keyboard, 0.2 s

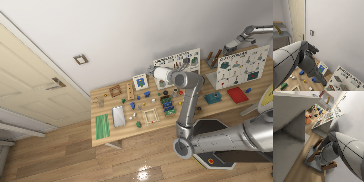R 702 941 857, 0 100 -8, -99 -1 -16, 4, tips 16 35 134, 17 63 135, 7 49 68, -11 47 60. L 57 595 486, 7 72 69, 97 11 -22, 104, tips 9 10 133, 25 -112 135, 7 -113 135, -11 -113 131. Base. Camera 1853, -13 86 50, 99 15 0

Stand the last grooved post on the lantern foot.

R> f1 x4
